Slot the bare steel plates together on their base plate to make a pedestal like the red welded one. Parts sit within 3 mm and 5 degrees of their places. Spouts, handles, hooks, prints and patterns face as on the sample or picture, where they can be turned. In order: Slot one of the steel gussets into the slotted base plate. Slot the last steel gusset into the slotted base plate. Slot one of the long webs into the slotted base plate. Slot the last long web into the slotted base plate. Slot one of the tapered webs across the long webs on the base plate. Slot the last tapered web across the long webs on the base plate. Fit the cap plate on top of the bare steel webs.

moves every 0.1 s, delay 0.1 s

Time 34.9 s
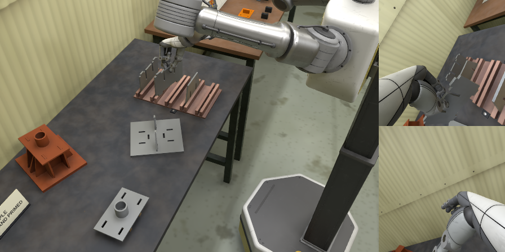C545 R507636599439546436425490565104t509490633i525612635m507613635r489613631e606686633 L480708532476595480568502426000t517458634i524442635m507443635r489459564e494611456

L487487445501521501500e526498422
L486496445501521500500e529503430
L486512449500522499500e525508447
L486525458500521499500e515509470
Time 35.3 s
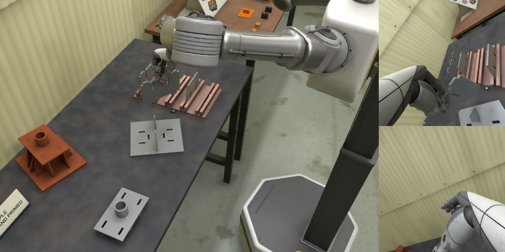C545 R507636599439546436425490565104t509490633i525612635m507613635r489613631e606686633 L473705509470595490540503409000t517458634i524442635m507443635r489459564e505609422

L489531475501517500500e500503500
L493531490501513501500e488486529
L497529495500511501500e483482544
L498528496500510500500e484495537
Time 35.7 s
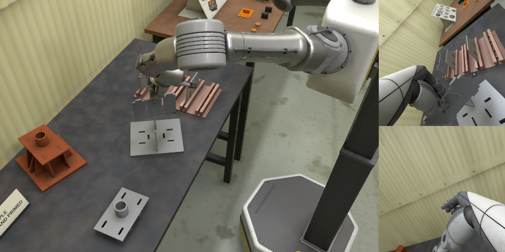C545 R507636599439547436425490565104t509490633i525612635m507613635r489613631e606686633 L468719500469595499517504401000t517458634i524441635m507443635r489459564e507609418

L500531499500508500500
L501529501500505500500
L501521501
L502510502
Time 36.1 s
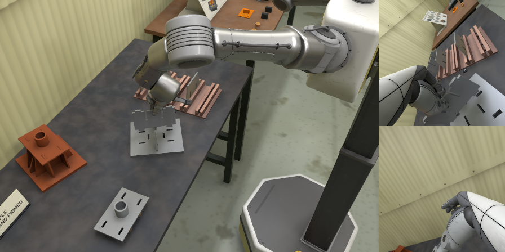C545 R507636599439547436425490565104t509490633i525612635m507613635r489613631e606686633 L467732500469595502506504400000t517458634i524441635m507443635r489459564e501613427

hold
hold
hold
hold
